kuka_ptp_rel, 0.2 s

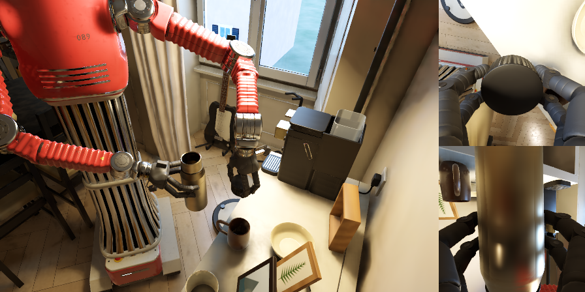R joints 49 -4 -99 67 -15 -2 -22, 405 323 146, 20 92 -34, -98 21 0, 72, tips 18 -45 146, 18 43 146, -18 42 146, -18 -44 146. L joints 40 62 -51 86 -111 80 27, 468 474 151, 0 0 -100, 99 16 0, 54, tips 19 35 146, 18 -35 146, -18 -35 146, -18 36 146. Torso joints 588. Camera 1022 232 799, -75 22 -63, 27 96 1

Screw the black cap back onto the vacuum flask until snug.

R: GRIP(57.0)
L: PTP_REL {A1 1.21, A2 2.49, A3 2.17, A4 7.61, A5 1.52, A6 4.72, A7 13.50}
L: GRIP(39.3)
